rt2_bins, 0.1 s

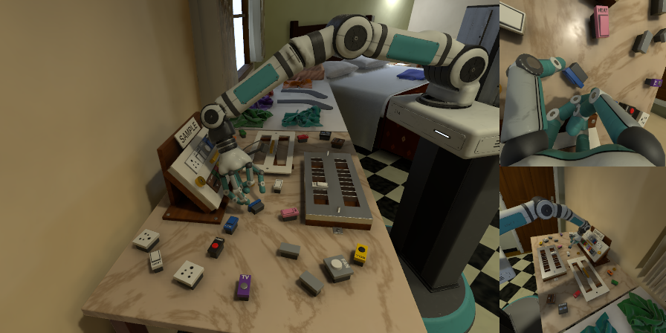R 699 78 829, -27 42 -87, 85 53 0, 50, tips 0 -55 146, -20 7 91, 13 18 147, -13 18 147, 14 4 117. Base. Camera 779 684 1294, -13 -85 -51, -98 17 -5

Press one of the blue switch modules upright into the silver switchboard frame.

0 128 128 128 128 128 128 175 128 128 128 128 128 128 128 128 128 128 128 128 128 128 128 128 128 128
